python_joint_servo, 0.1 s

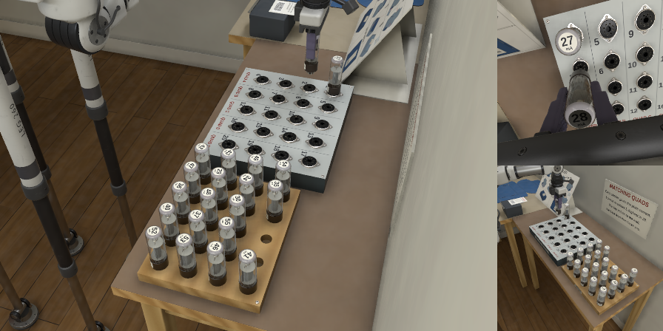R joints -78 97 82 99 83 96 159, 697 243 155, 1 1 -100, -2 -100 -1, 29. Torso joints 612. Base. Camera 879 -885 861, -21 69 -69, 96 28 -1
arm.servo_j([-1.358, 1.693, 1.440, 1.725, 1.445, 1.673, 2.776])
arm.gripper.move(0.029)
torso.move(0.612)
base.move(0.000, 0.000, 0.000)

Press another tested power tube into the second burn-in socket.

arm.servo_j([-1.358, 1.683, 1.451, 1.731, 1.456, 1.663, 2.772])
arm.gripper.move(0.021)
